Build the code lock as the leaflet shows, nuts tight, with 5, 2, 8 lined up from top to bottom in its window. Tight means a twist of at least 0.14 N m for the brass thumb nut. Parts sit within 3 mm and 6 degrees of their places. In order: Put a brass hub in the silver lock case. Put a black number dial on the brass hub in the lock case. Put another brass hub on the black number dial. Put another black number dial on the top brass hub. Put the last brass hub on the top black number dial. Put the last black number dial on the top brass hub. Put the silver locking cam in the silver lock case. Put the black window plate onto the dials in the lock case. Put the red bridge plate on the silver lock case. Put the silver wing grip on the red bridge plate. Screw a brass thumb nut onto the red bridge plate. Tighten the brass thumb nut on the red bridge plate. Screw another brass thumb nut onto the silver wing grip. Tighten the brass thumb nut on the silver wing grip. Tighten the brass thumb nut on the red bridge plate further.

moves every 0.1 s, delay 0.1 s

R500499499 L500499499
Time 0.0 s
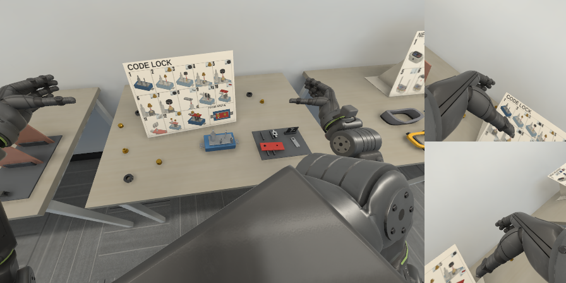C555 R568573350429515569566481572081t513490603i518589604m503590605r489590602l476588586e589603236 L415552323561523576577507436081t513510603i518411604m503411605r489410602l476412586e398602228

B502501495
B507502483
B514504467
L499501501 B521505452
B527506440
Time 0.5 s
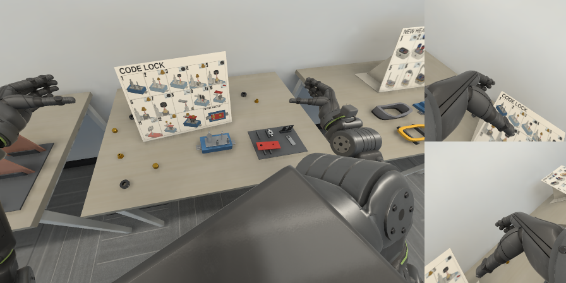C555 R568572351429515569566481572081t513490603i518589604m503590605r489590602l476588586e588603236 L415551323561523576577507436081t513510603i518411604m503411605r489410602l476412586e397602228

B530506432
B531507428
B530507429
B528506435
B523505446
